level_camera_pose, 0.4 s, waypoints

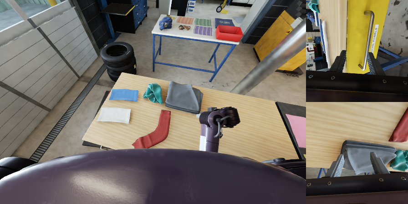R 311 582 263, 0 91 42, -100 0 0, 60. L -310 788 29, 22 50 84, -13 86 -49, 48. Base. Head 0 58. Camera 1574, 0 85 53, 100 0 0
R578645316500591542400500500060 L422697257522550584487586451048 B500500500 E500500

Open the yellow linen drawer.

L423704259522550584487586451043
